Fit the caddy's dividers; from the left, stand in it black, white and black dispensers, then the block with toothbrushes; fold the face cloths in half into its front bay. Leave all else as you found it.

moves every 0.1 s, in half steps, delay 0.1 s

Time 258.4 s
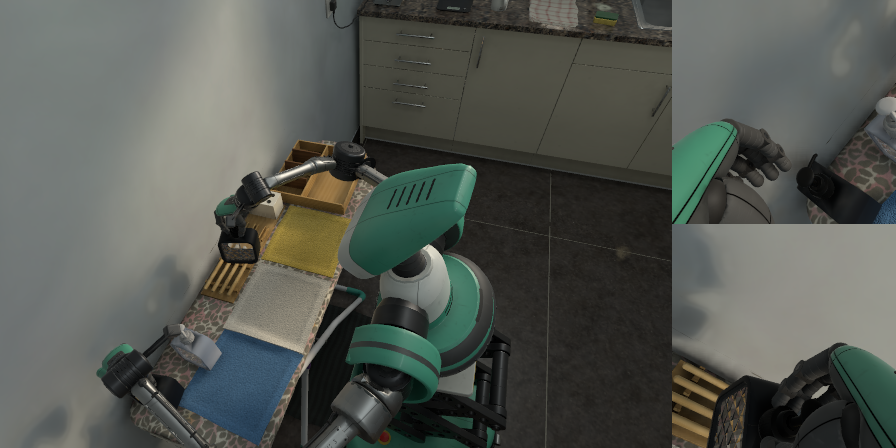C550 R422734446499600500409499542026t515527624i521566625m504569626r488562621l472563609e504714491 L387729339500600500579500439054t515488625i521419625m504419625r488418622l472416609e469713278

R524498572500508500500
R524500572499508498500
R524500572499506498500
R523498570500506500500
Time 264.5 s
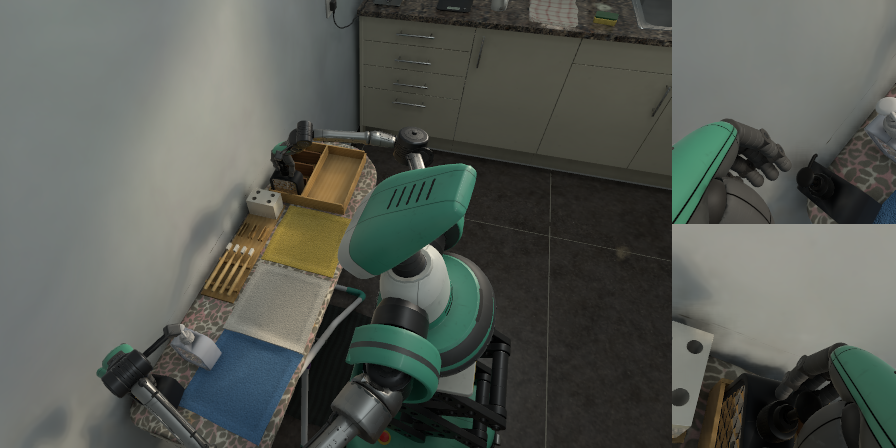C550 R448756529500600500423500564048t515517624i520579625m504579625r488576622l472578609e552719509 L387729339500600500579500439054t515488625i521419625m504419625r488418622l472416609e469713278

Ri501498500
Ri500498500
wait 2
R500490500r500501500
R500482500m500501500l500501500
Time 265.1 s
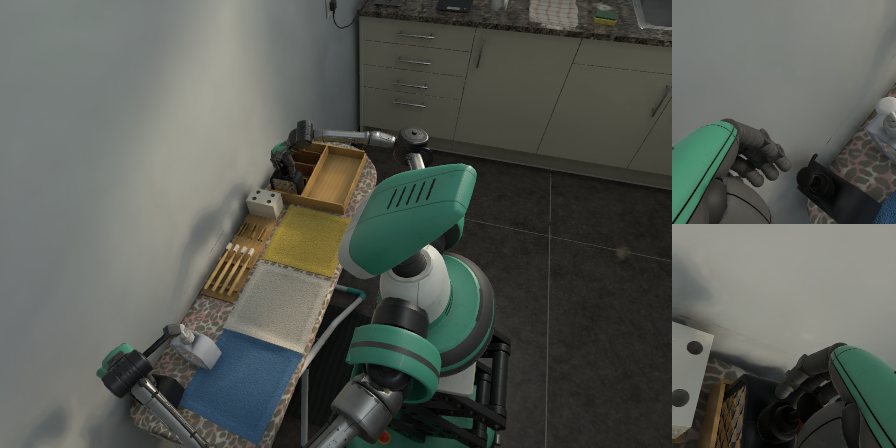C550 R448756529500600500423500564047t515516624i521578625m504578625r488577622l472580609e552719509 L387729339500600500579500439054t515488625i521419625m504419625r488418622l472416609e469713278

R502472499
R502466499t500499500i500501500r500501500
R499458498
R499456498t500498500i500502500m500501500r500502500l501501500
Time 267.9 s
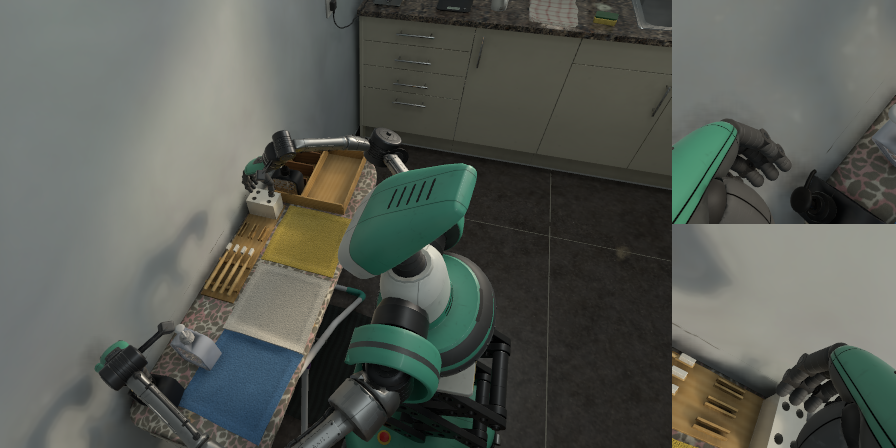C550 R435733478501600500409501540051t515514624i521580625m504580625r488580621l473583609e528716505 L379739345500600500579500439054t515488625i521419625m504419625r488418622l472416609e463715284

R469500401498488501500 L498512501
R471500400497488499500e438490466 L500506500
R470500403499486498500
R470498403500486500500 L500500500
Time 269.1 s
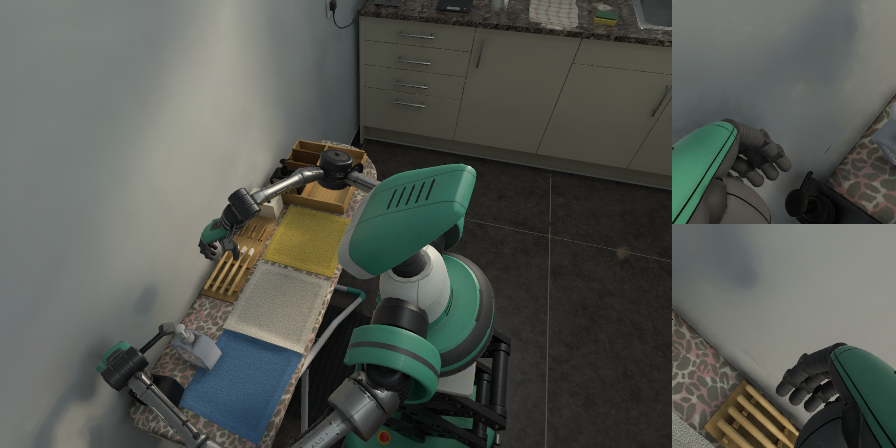C550 R416734418504600499401504514051t515514624i521580625m504580625r488580621l473583609e491711475 L378742346500600500579500439054t515488625i521419625m504419625r488418622l472416609e463716284

R499498492501498502500
hold
hold
R500500500 L502506499l500501500
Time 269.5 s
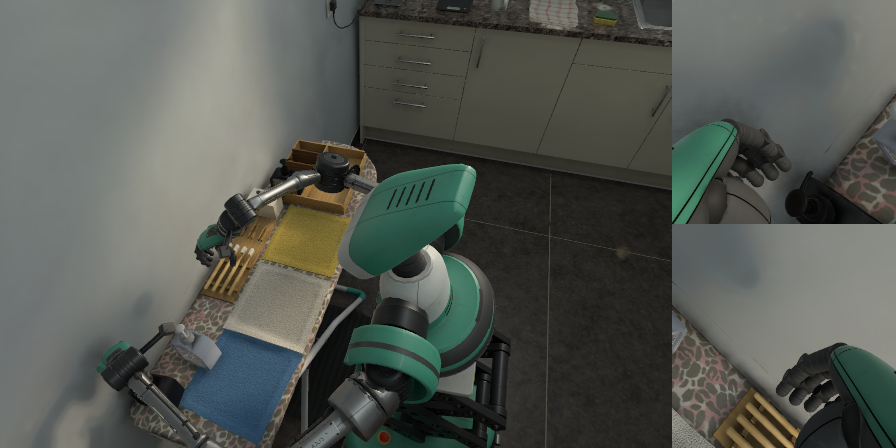C550 R415734416503600500401503513051t515514624i521580625m504580625r488580621l473583609e491711475 L378741346500600500579500439054t515488625i521419625m504419625r488418622l472416609e463716284

L499512498t500499500r500501500
L499520498i500501500m500501500
L499526498m499500500r500501500l500501500
L500530500t500495500i500503500m500501500
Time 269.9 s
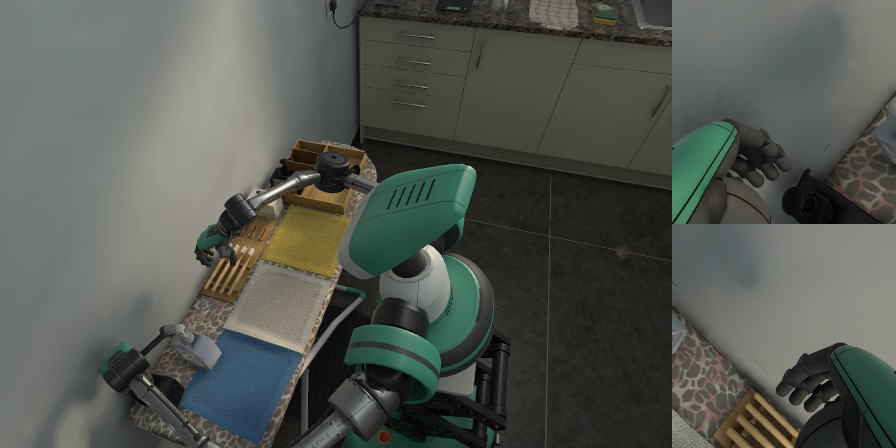C550 R415734416503600500401503513051t515514624i521580625m504580625r488580621l473583609e491711475 L378744345500600500579500439053t515487625i521419625m504419625r488419622l472417609e463717284

L500532500t500499500i500501500m500501500r500501500l500501500
L500534500t500495499i500503500m500502500
L500534500t499500500i500500501m500501500r500502500l500501500
L503532501t500501500i500501500m500501500
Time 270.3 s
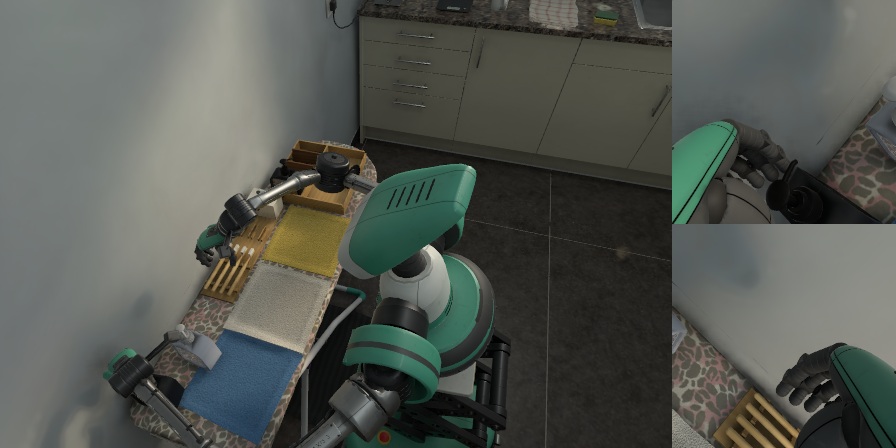C550 R415734416503600500401503513051t515514624i521580625m504580625r488580621l473583609e491711475 L378752345500600500579500439047t515483624i521422625m504421625r488420622l472418609e464720283

L503528501t500502500l500501500
L500522500
L500516500
L500510500
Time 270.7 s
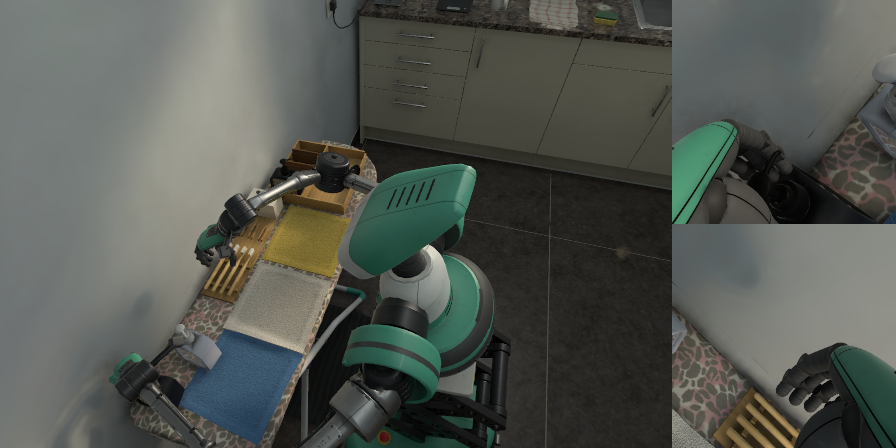C550 R415734416503600500401503513051t515514624i521580625m504580625r488580621l473583609e491711475 L378757345500600500579500439048t515485624i521422625m504421625r488421622l472419609e465721282

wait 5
L502498499
hold
hold
L500498500
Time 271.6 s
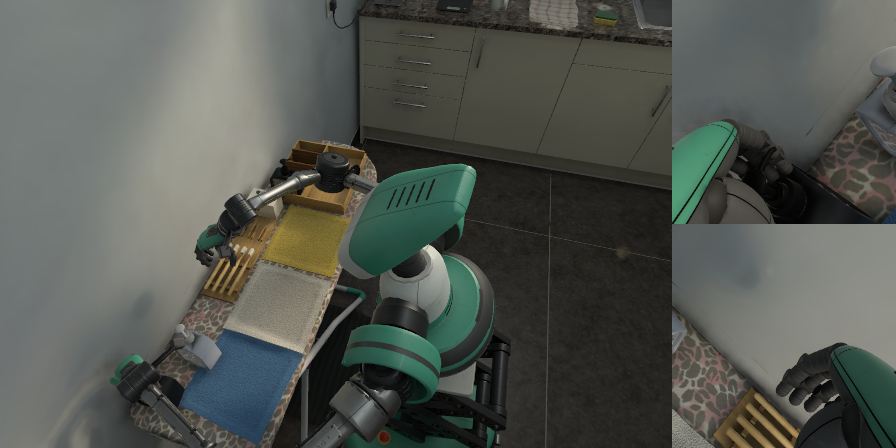C550 R415734416503600500401503513051t515514624i521580625m504580625r488580621l473583609e491711475 L378758345500600500579500439048t515485624i521422625m504421625r488421622l472419609e465721282

hold
Lt500497500i500503500m500503500r500503500l500503500
Lt500495500i500505500m500505500r500505500l500505500
Lm500505500l500505500
Lt500496500i500505500m500505500r500505500l500505500
Lt500496500i500505500m500505500r500505500l500505500
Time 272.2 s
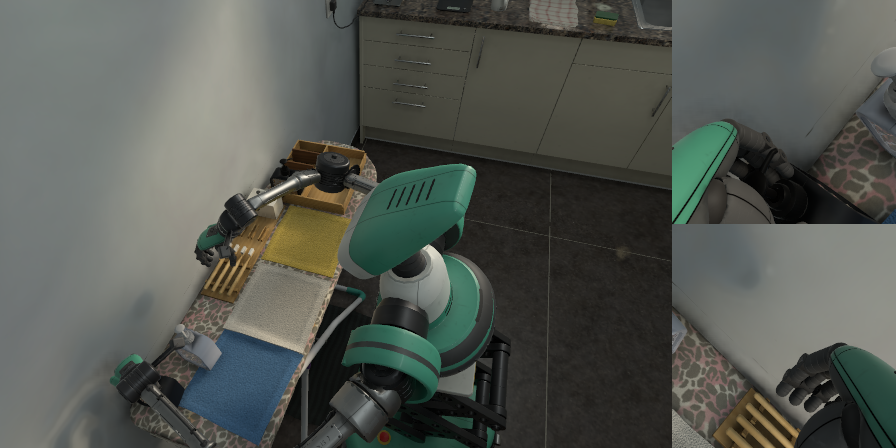C550 R415734416503600500401503513051t515514624i521580625m504580625r488580621l473583609e491711475 L378758345500600500579500439038t515480624i521427625m504426625r488426622l472425609e465721282

Li500505500m500505500r500505500l500505500
Lt500496500i500505500m500499500r500505500l500505500
Lt500496500i500505500r500505500l500505500
Lt500496500i500505500r500505500l500505500
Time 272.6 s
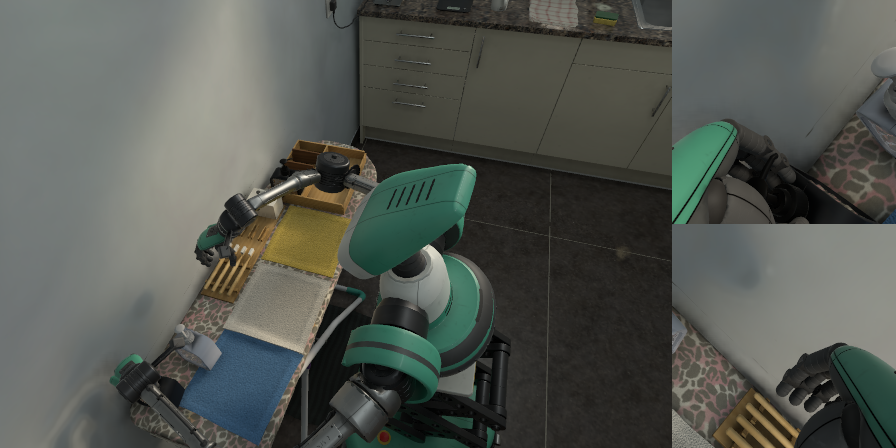C550 R415734416503600500401503513051t515514624i521580625m504580625r488580621l473583609e491711475 L378758345500600500579500439030t515476624i521433625m504428625r488433622l472431609e465721282

Lt500496500i500505500r500505500l500505500
Lt500496500i500505500r500505500l501505500
Li500502499m500501499r500501500l501501500
Lt501487497i500506498m500504499r500502499
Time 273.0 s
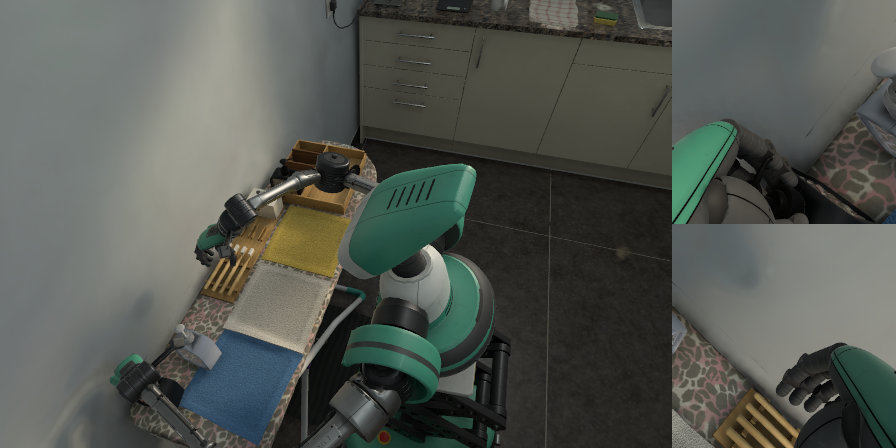C550 R415734416503600500401503513051t515514624i521580625m504580625r488580621l473583609e491711475 L378758345500600500579500439027t515474625i521437626m504427625r488437622l473436609e465721282

Lt502478493i499510496m500506498
Lt502476492i499513496m500506499r500504499
Lt501476491i499514495m500508498
Lr500505498l500502500
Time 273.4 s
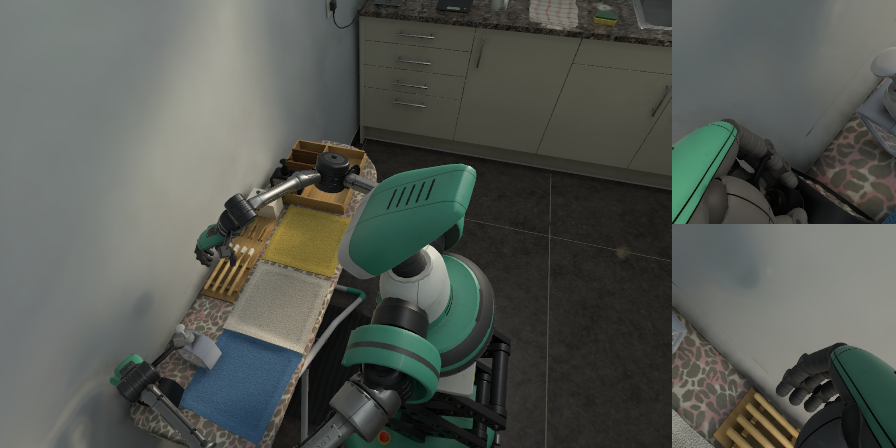C550 R415734416503600500401503513051t515514624i521580625m504580625r488580621l473583609e491711475 L378758345500600500579500439022t516470624i521438625m504429625r487436622l473435609e465721282

Lm501508498r501505498
Li500514496
L502496499t500477492m501508498
L502490499
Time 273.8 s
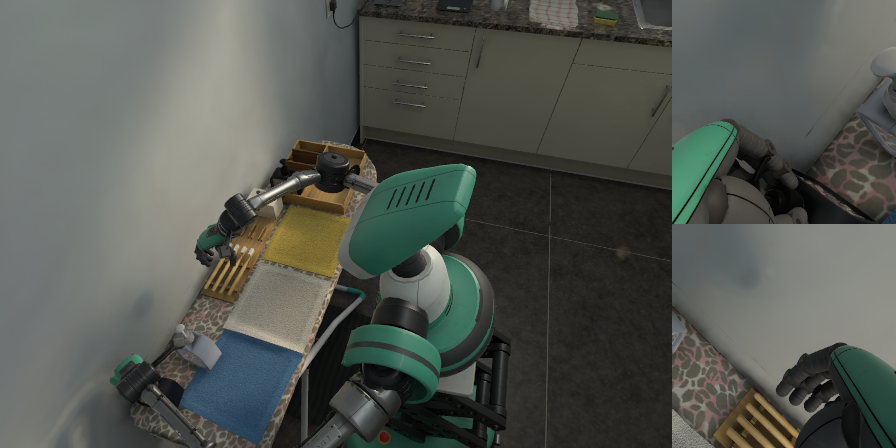C550 R415734416503600500401503513051t515514624i521580625m504580625r488580621l473583609e491711475 L378758345500600500579500439021t517470624i521439625m504429625r488437621l473437609e465721282

L502482499
L501478502
L501478502
L502478499t500474490i498513495m500508498
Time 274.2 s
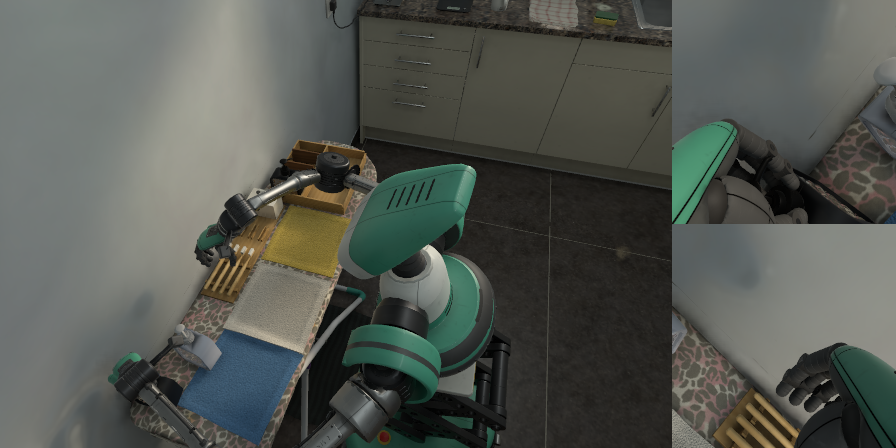C550 R415734416503600500401503513051t515514624i521580625m504580625r488580621l473583609e491711475 L378755345500600500579500439021t517470624i522440625m504430625r488437621l473437609e465721282

L502480499t500473490i498514495m500510498l500501500e498488501
L500486500
hold
hold
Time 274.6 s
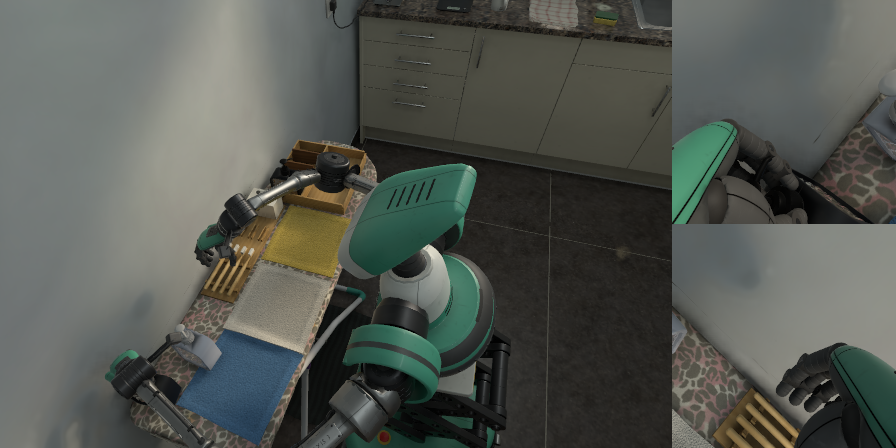C550 R415734416503600500401503513051t515514624i521580625m504580625r488580621l473583609e491711475 L378752345500600500579500439021t516470624i521440625m504430625r488437621l473438609e465719282

hold
L503490497
L506480492
L508470487
R501498497 L510464484
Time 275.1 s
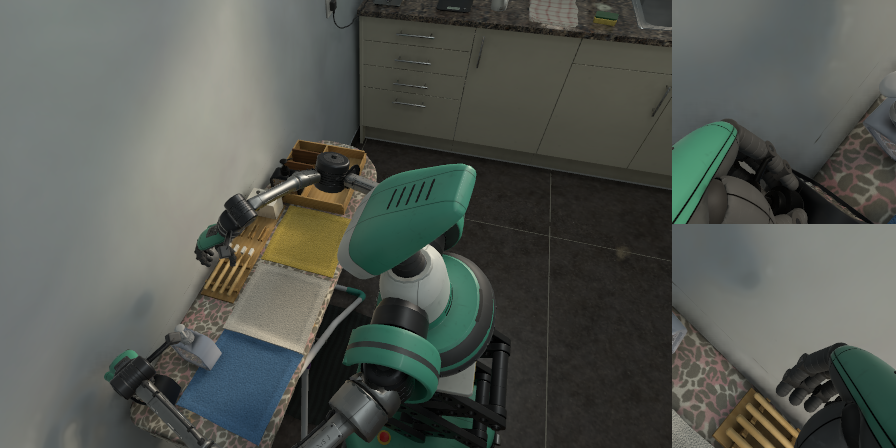C550 R415734416503600500401503513051t515514624i521580625m504580625r488580621l473583609e491711475 L379750345500600500579500439021t516470624i521440625m504430625r488437621l473438609e465719282

R496500489 L510462480
R491500478 L511462475
R482500466500498500500 L513468470
R477500457500496500500t500499500i500501500m500501500r500501500 L516472465t499473490m501510497
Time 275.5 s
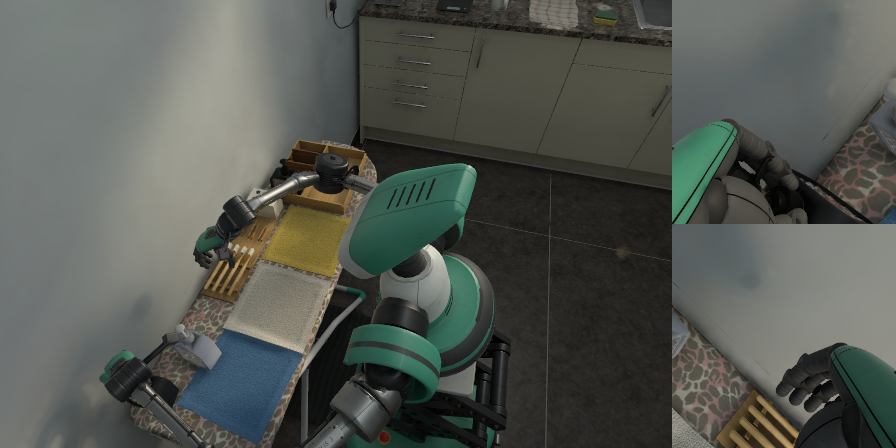C550 R414734413503600500401503513051t515514624i521580625m504580625r488580621l473583609e489710471 L381742340499600500579500439021t516470624i521440625m504430625r488437621l473438609e467716279

R475500449 L517478461
R474500446500496500500 L518480458
R473500444 L517484456
R473502444498496501500l500501500 L517484456
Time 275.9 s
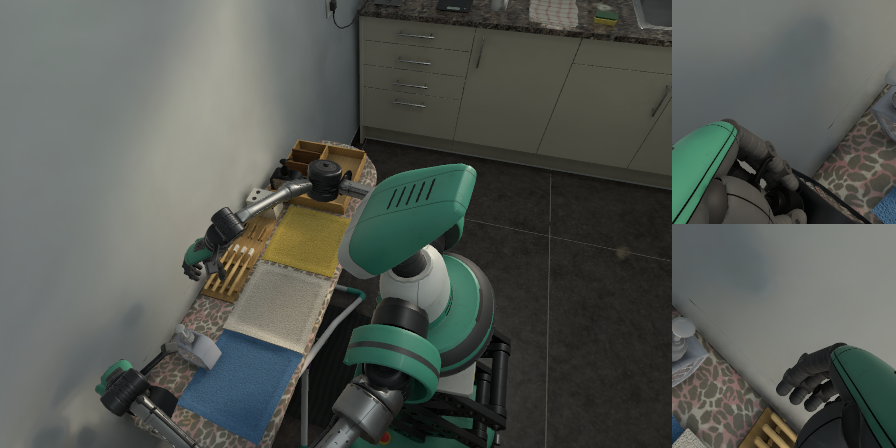C550 R408734402504600500401504510053t515513624i521581625m504581625r488581621l473583609e484708460 L384738332499600500579500439021t515470624i521440625m504430625r488437621l473438609e472715275

R473502444498496501500 L517486456
R474502446500496500500 L519486456
R473500444500496500500 L518486458
R473502444500496500500t500499500e494472437 L517486463
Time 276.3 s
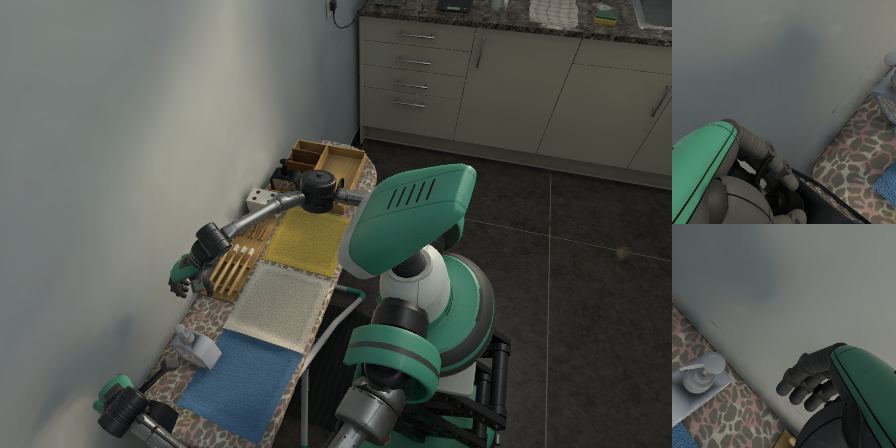C550 R402735391505600500400505507053t515513624i521581625m504581625r488581621l472584609e481707447 L388735322499600500579500439021t515470624i521440625m504430625r488437621l473438609e477714270

R474506446e498468437 L513488470
R473508450500498500500e501474434 L510492478
R477516455e503486438 L504494488
R479522463e506492448
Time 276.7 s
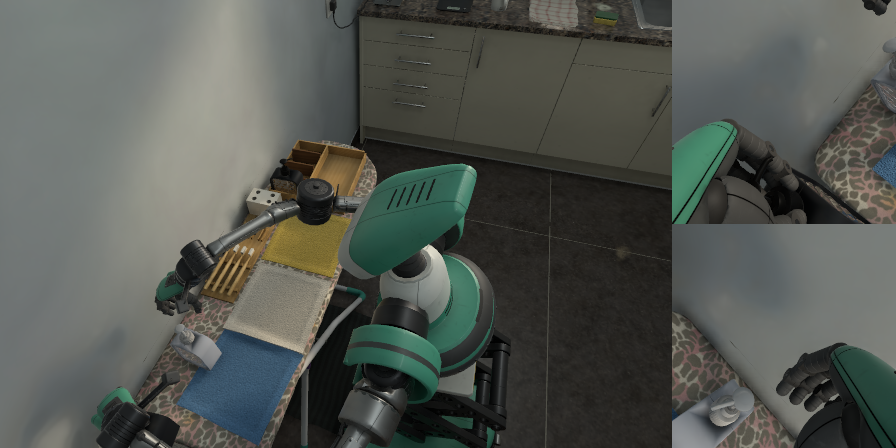C550 R397736379506600500400506505054t515512624i521581625m504581625r488581621l472584609e481701433 L390733317499600500579500439021t515470624i521440625m504430625r488437621l473438609e480714269

R483520474
R490518482
R495512491
hold
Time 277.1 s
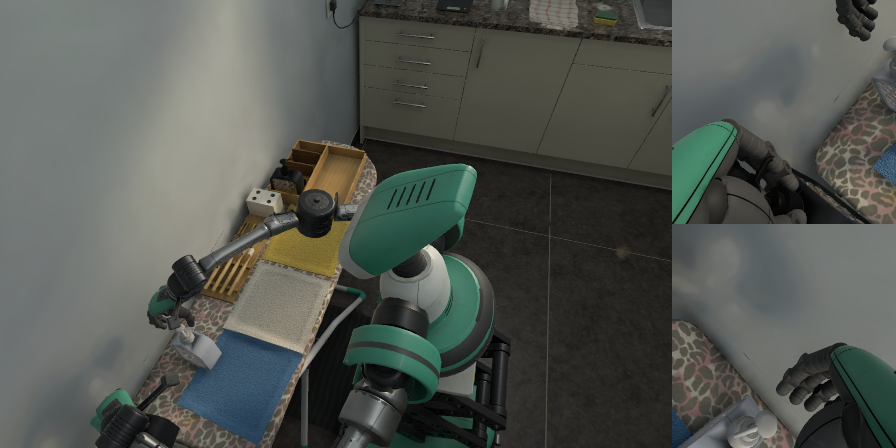C550 R394740374506600500400506505054t515512624i521581625m504581625r488581621l472584609e482702426 L390733316500600500579500439021t515470624i521440625m504430625r488437621l473438609e480714269

hold
hold
R501506502
R501514502
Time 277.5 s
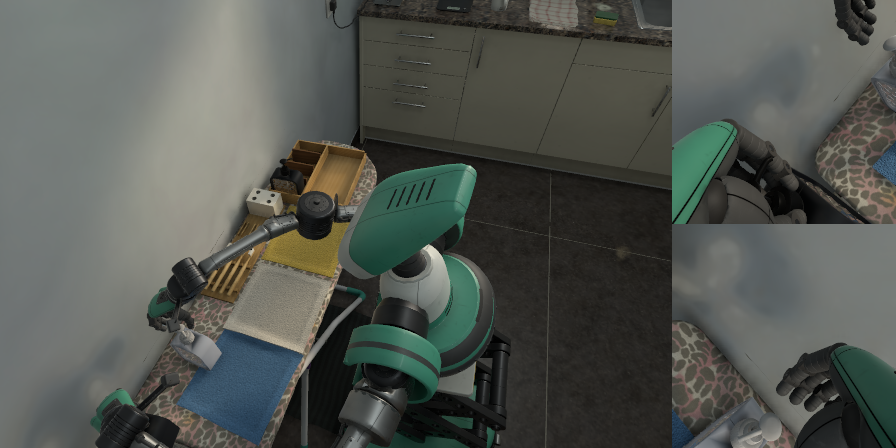C550 R393741374505600500400505505054t515512624i521581625m504581625r488581621l472584609e481702426 L390733316500600500579500439021t515470624i521440625m504430625r488437621l473438609e480714269

R501520502
R501524502 Li500513495m500510496
R503530501
R504534501t500501500
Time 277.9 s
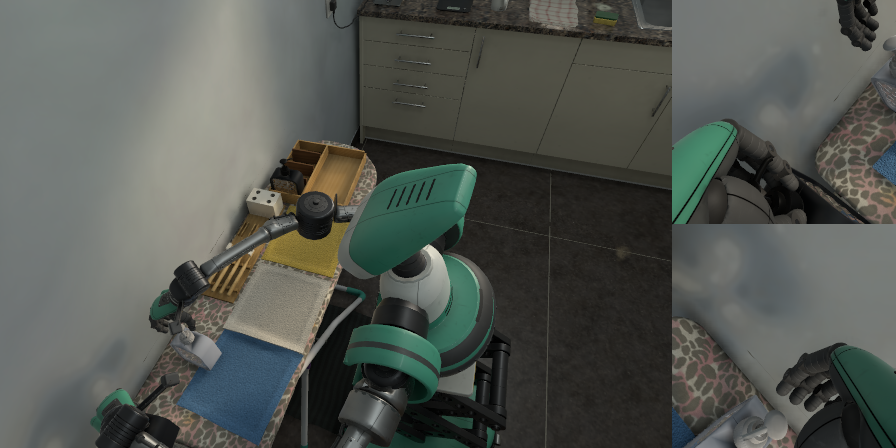C550 R393745375505600500400505505054t515512624i521581625m504581625r488581621l472584609e481704428 L390733316500600500579500439020t515470624i521440625m504430625r488437621l473438609e480714269

R504534499
R503532501l500499500
R503532501
R502528499
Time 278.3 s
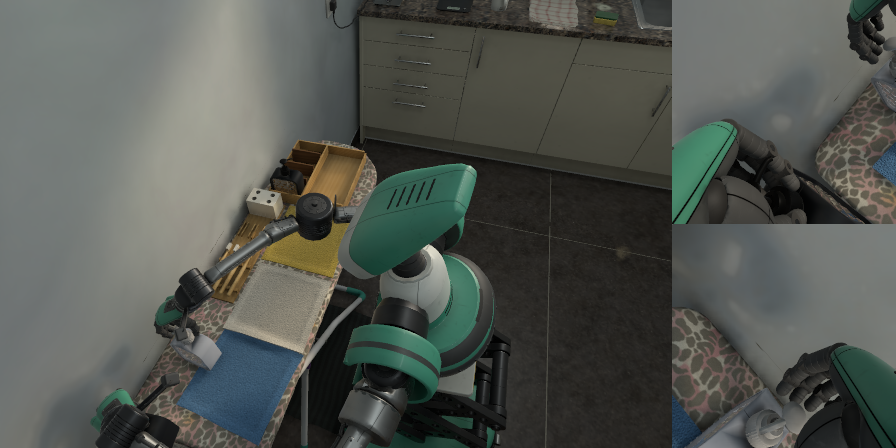C550 R394752374505600500400505505053t515513624i521581625m504581625r488581621l473584609e480707429 L390733316500600500579500439020t515470624i522441625m504430625r488437621l473438609e480714269

R503522497
R504516499
R503510501
hold
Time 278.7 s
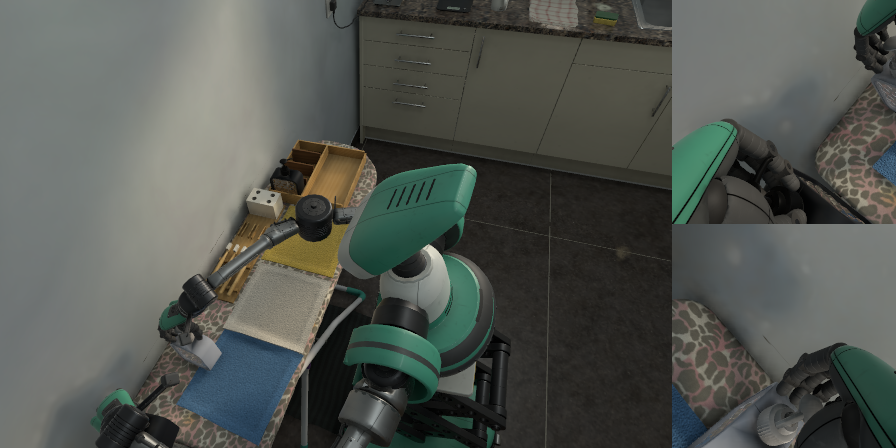C550 R394757374505600500400505505053t515513624i521581625m504581625r488581621l472583609e480709430 L390733316500600500579500439020t515470624i522441625m504430625r488437621l473438609e480714269

hold
hold
Rt500505500i500495500m500495500r500495500l500495500
hold
Rt500505500i500495500m500495500r500495500l500495500
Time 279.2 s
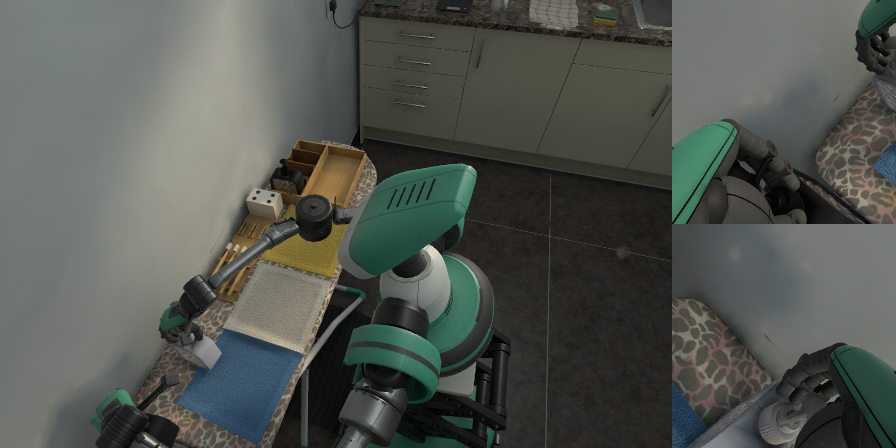C550 R394758374505600500400505505046t515516624i521577625m504577625r488578621l472579609e480709430 L390733316500600500579500439020t515470624i522441625m504430625r488437621l473438609e480714269

Rt500504500i500495500m500495500r500495500l500495500
Rt500504500i500495500m500495500r500495500l500495500
Rt500504500i500495500m500495500r500495500l500495500
Rt500504500i500495500m500495500r500495500l500495500
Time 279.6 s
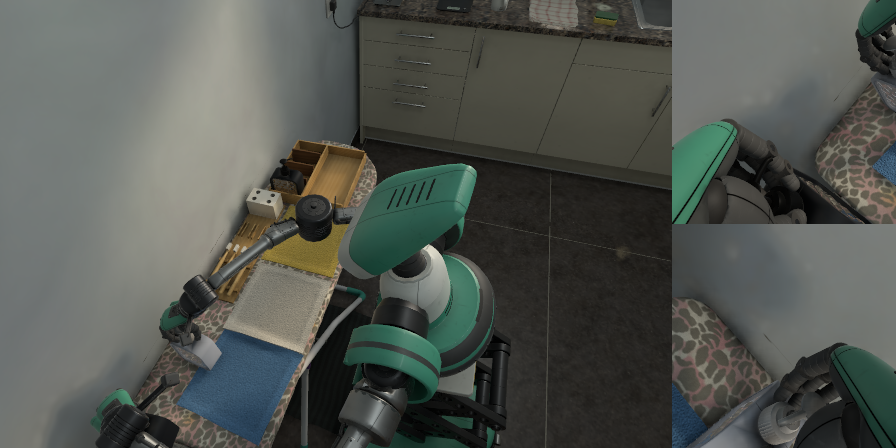C550 R394758374505600500400505505037t515520624i521572625m504572625r488573621l472574609e480709430 L390733316500600500579500439020t515470624i522441625m504430625r488437621l473438609e480714269

Rt500504500i500495500m500495500r500495500l500495500
Rt500504500i500495500m500495500r500495500l500495500
Rt500499500i500495500m500499500r500495500l500495500 Li498512496m501511496
Rt500506499i500497499m500498499r500495500
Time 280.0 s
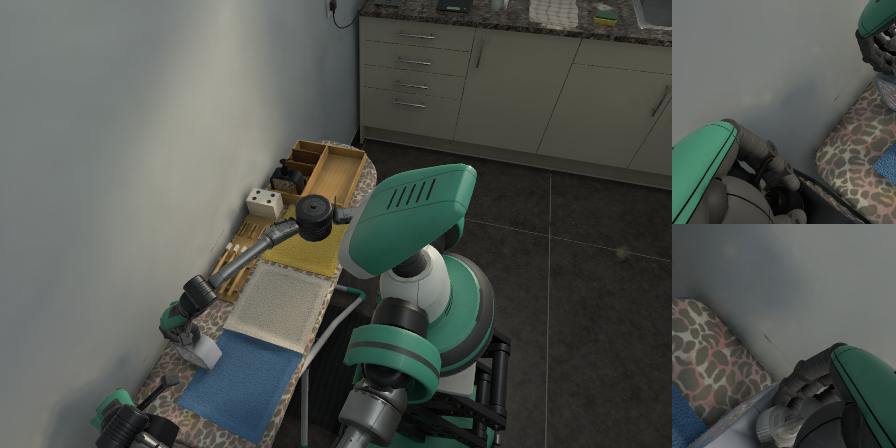C550 R394758374505600500400505505030t515522625i521567626m504568626r488566621l472567609e480709430 L390733316500600500579500439020t515470624i522441625m504430625r488437621l473438609e480714269

Rt501518496i500493498m500496498
Rt502522494i499492497m500495498
Ri499491497
Rt502519495i499488497m500492498r500499500l500498500
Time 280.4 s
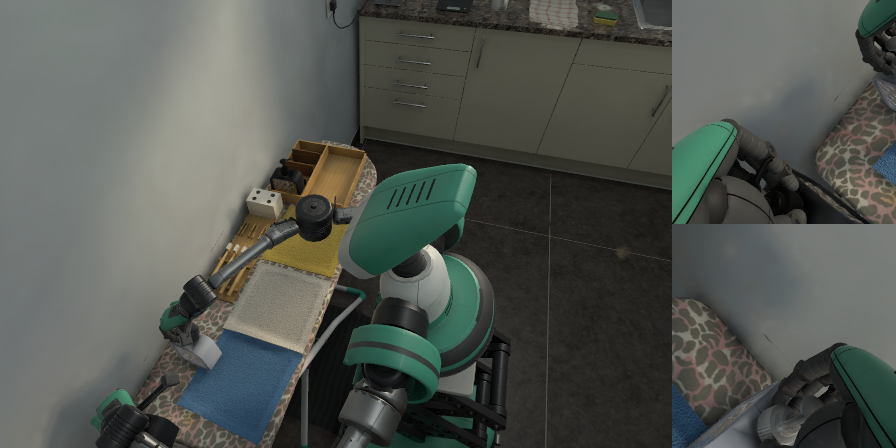C550 R394758374505600500400505505028t515526624i521567625m504569625r488562621l472565609e480709430 L390733316500600500579500439020t515470624i521440625m504430625r488437621l473438609e480714269

hold
Rr500499500
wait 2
R500492500
R502484499
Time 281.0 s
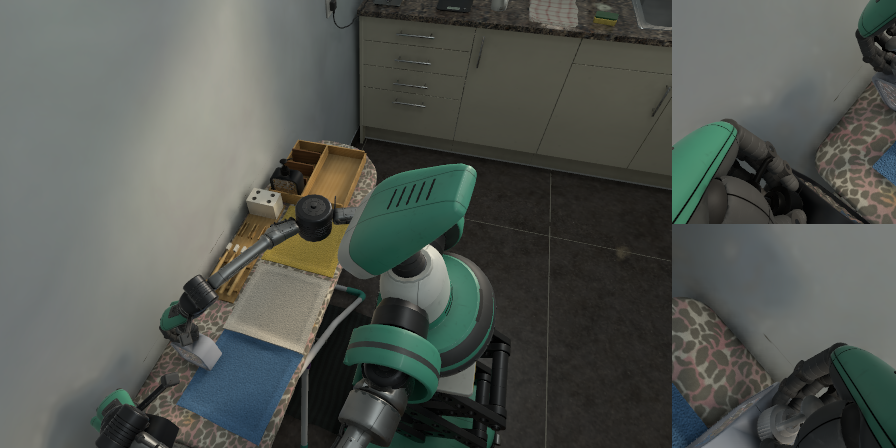C550 R394758374505600500400505505027t515525624i521567626m503568626r488561621l472563609e480709430 L390733316500600500579500439020t515470624i521440625m504430625r488437621l473438609e480714269

R502480499
R502480499
R502482499
R502482499t501521494i500486496m501491497
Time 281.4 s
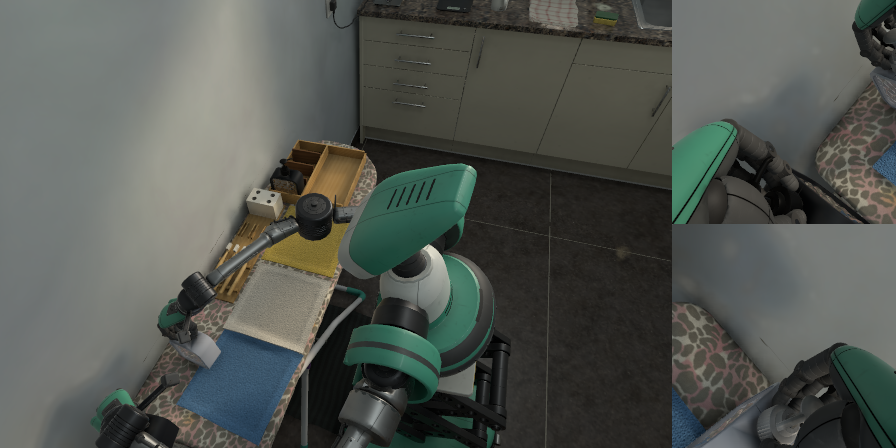C550 R394754374505600500400505505027t515525624i521567626m503568626r488561621l472563609e480708430 L390733316500600500579500439020t515470624i521440625m504430625r488437621l473438609e480714269

R500482500t501524492i500485495
R500482500t501527491i499484495m501490496
R502488499
hold
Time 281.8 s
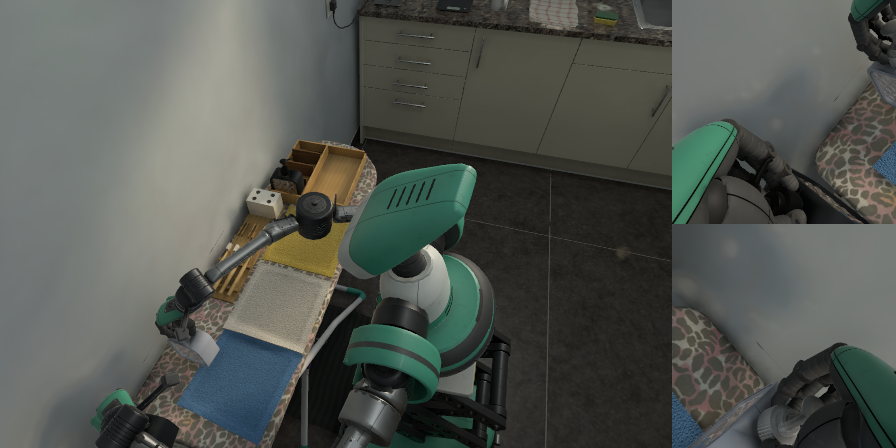C550 R394751374505600500400505505027t514526624i521567625m504568626r488561621l472563609e481706430 L390733316500600500579500439020t515470624i521440625m504430625r488437621l473438609e480714269

Rt503527491
R501498502
hold
hold
hold
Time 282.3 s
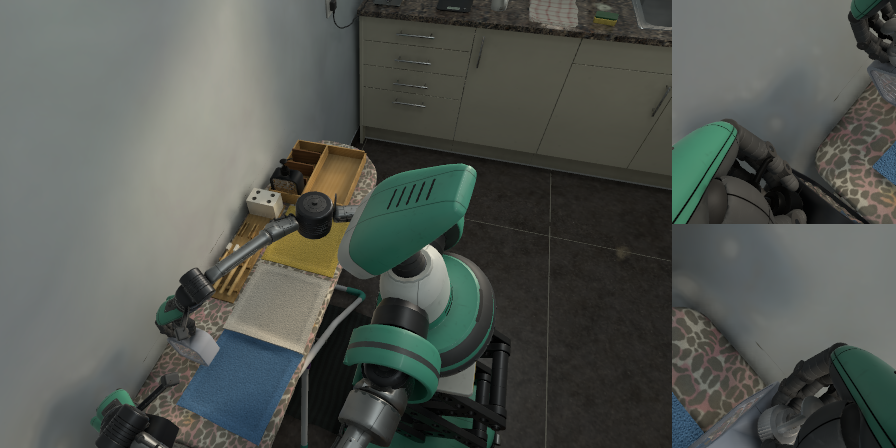C550 R394751374505600500400505505027t514526624i521567625m504568626r488561621l472563609e481706430 L390733316500600500579500439020t515470624i521440625m504430625r488437621l473438609e480714269

hold
R508488506499498503500
R516476511
R525464519501498502500
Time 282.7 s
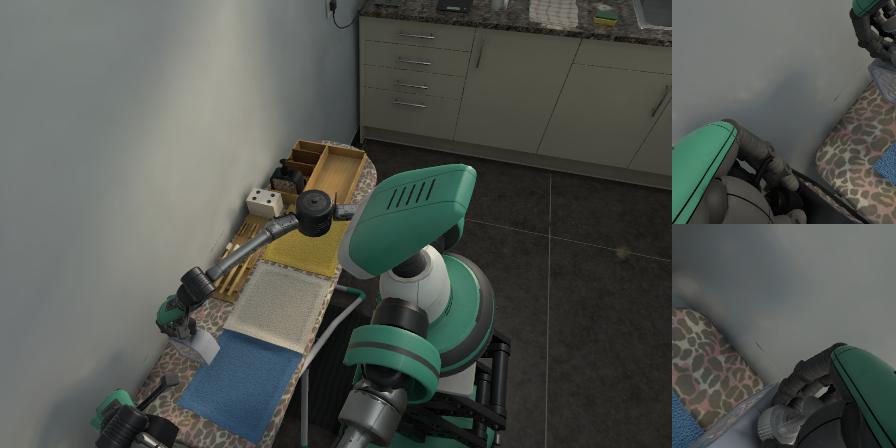C550 R396748375504600500400504504027t514526624i521567625m504568626r488561621l472563609e480705434 L390733316500600500579500439020t515470624i521440625m504430625r488437621l473438609e480714269

R530456522501498502500 L503498503
R537454528501498504500 L506498506
R541458535499498504500 L513498513500502500500t501473490r501504499
R545468542 L518498523
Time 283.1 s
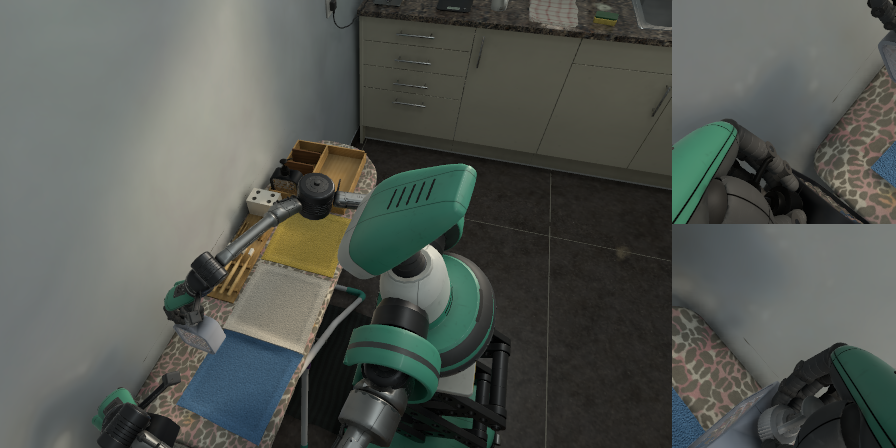C550 R402741380502600500400502503027t514526624i521567625m504568626r488561621l472563609e481701442 L391733317500600500579500439020t515470624i521440625m504430625r488437621l473438609e480714269

R549478547500498500500 L523498532500504500500
R550488549 L526498535500504500500
R550492551500496500500 L529498537500504500500
R553494552 L530498539500504500500
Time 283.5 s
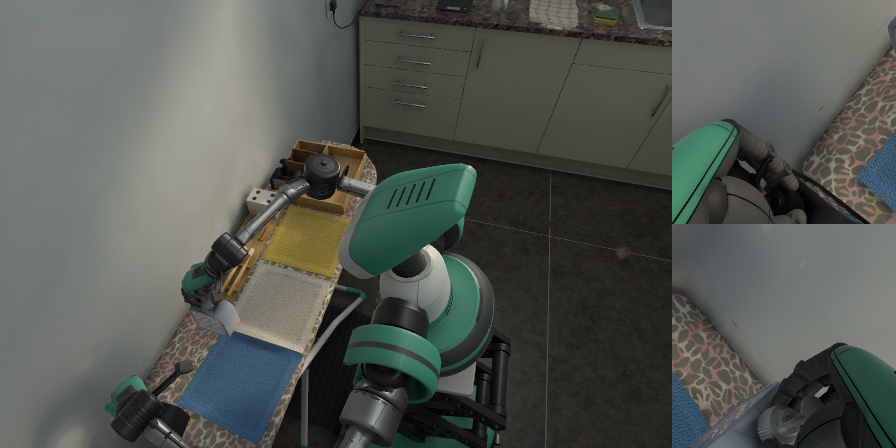C550 R413737391500600500400500501027t514526624i521567625m504568626r488561621l472563609e486698461 L397733325500600500577500437020t515470624i521440625m504430625r488437622l473438609e482714268

R554494554e529506568 L530498539500504500500
R551494553501498497500 L530498539500504500500
R551494553501496497500 L530498539502504499500
R551494553 L529498537502504499500m500512495
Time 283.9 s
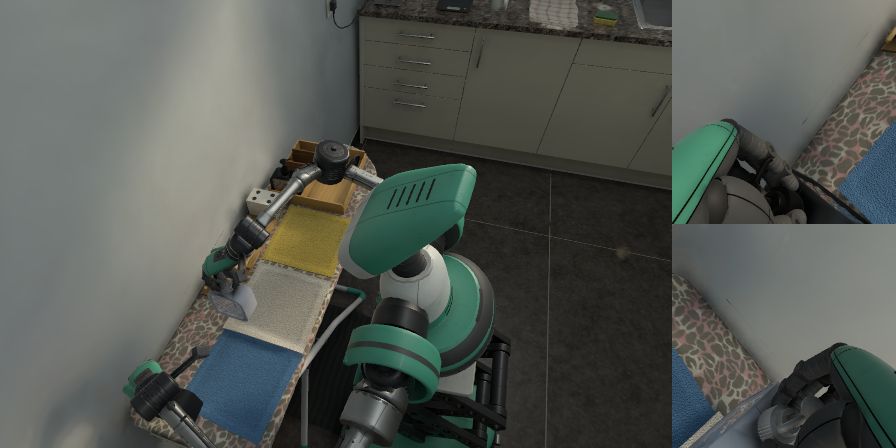C550 R423736400500600500400500500027t514526624i521567625m504568626r488561621l472563609e491699471 L402733332500600500576500435020t515470624i521440625m504430625r488437622l473438609e482714267

R553494552500496500500 L529498537500504500500
R553494552 L530498539499504498500
R551494553 L530500541499504498500
R549496553501498497500 L530500539500504500500
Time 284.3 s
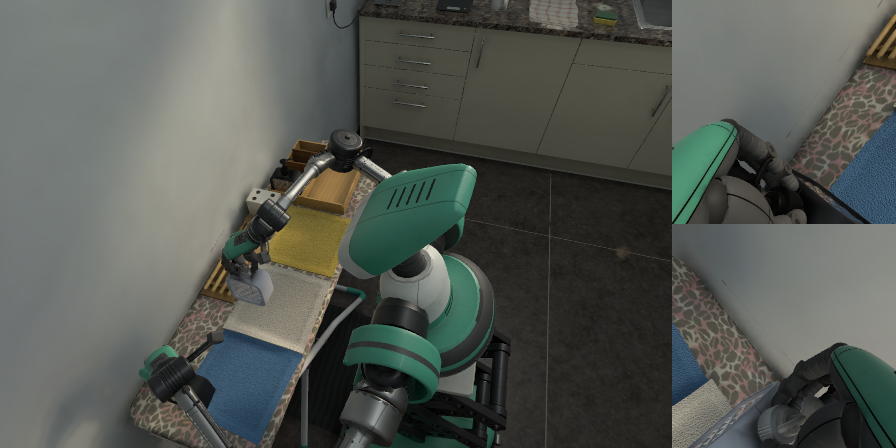C550 R434735411499600500400499497027t514526624i521567625m504568626r488561621l472563609e500699484 L408733340500600500574500433020t515470624i521441625m504430625r488437622l473438609e482714268

R545496554501496497500t504527491 L529498537500506500500
R542496558500496500500 L529498537e493494504
R537498561 L530498539500504500500
R534498565499498498500 L530498539500504500500
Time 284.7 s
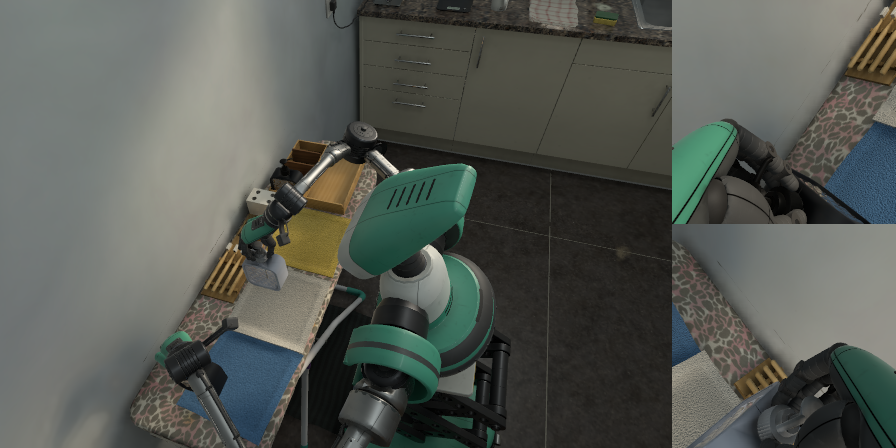C550 R443734423499600500400499495027t515526624i521567625m504568625r488561621l472563609e511701494 L414733348500600500572500431020t515471624i521441625m504430625r488437622l473438609e480713269

R532498565 L530498539500504500500
R530498566502498499500 L526498535500504500500
R530500564502498499500 L523498532500504500500
R529498562500498500500 L521498527
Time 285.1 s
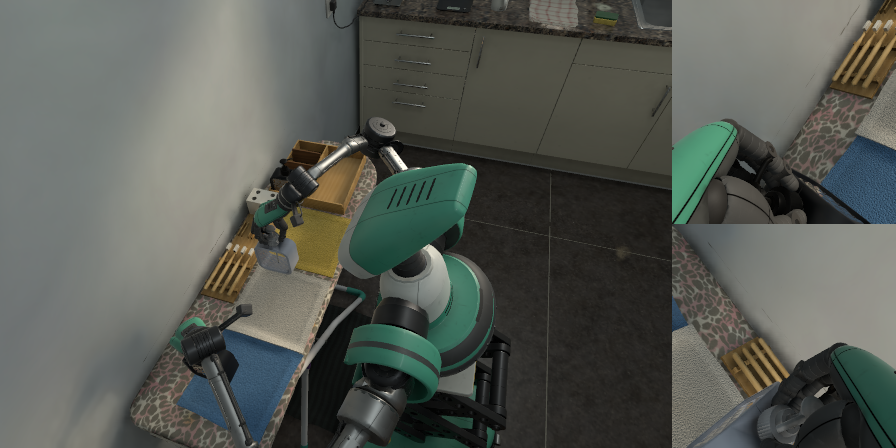C550 R449734436499600500400499494027t515526624i521567625m504568625r488561621l472563609e524704502 L419733355500600500570500428020t515471624i521441625m504430625r488437622l473438609e478713270

R527498556499498498500 L517498520502502499500
R521500546
R515500533500498500500 L503500501
R508498516 L500500500
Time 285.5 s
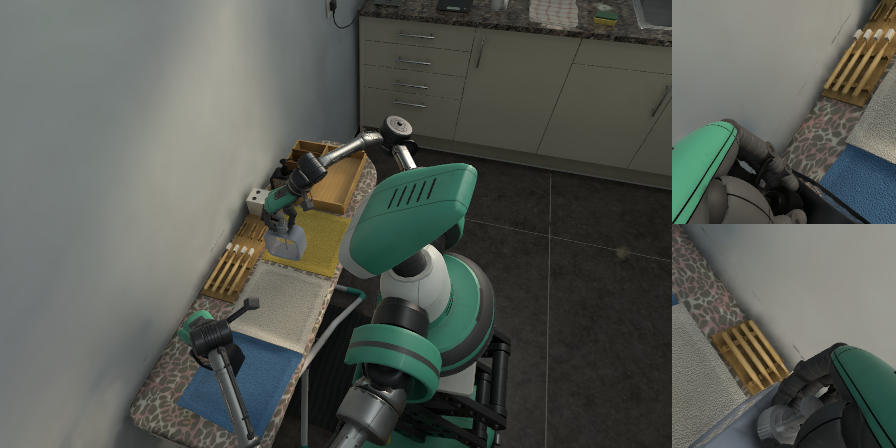C550 R455734447500600500400500493027t515526624i521567625m504568625r488561621l472563609e537707507 L422733359500600500569500428020t515471624i521441625m504430625r488437622l473438609e477714271

R504498505
hold
hold
hold
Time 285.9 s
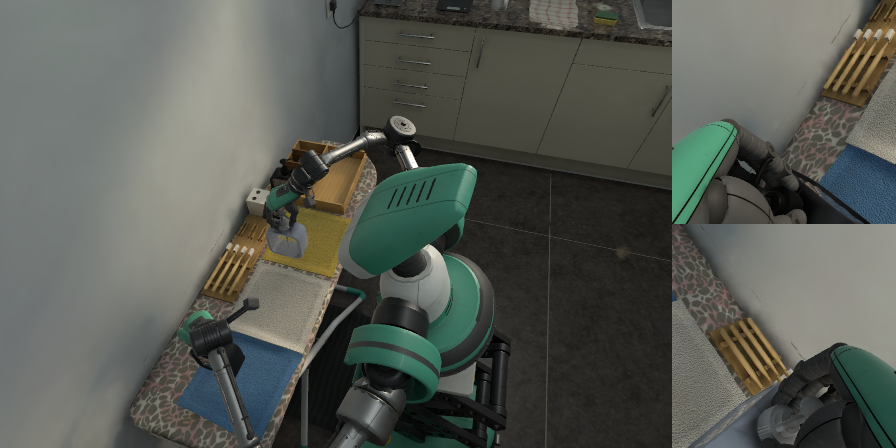C550 R455734448500600500400500492027t515526624i521567625m504568625r488561621l472563609e540707508 L422733359500600501569500428020t515471624i521441625m504430625r488437622l473438609e476714271

hold
hold
B500496500
B500488500
L503498503498500501500 B500478500
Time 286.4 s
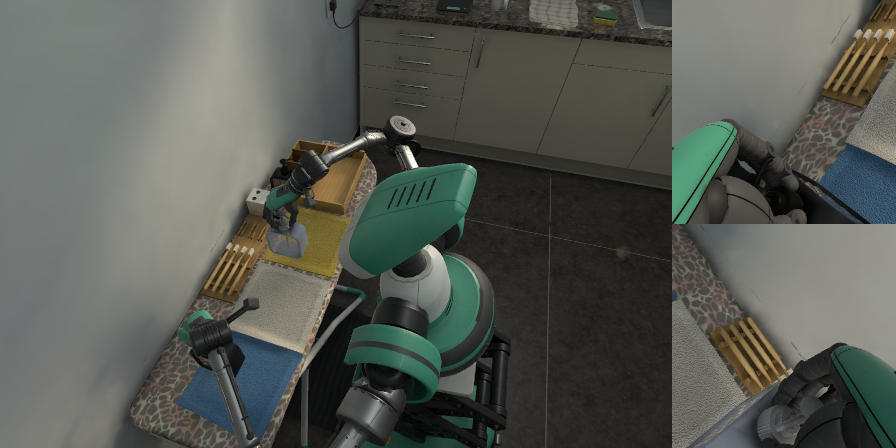C550 R455734449500600500400500492027t515526624i521567625m504568625r488561621l472563609e540707509 L422733359501600501569500428020t515471624i521441625m504430625r488437622l473438609e477714273

B500469500
L503496508 B500460500
B500453500
Rt502526491 L501498502 B499447500
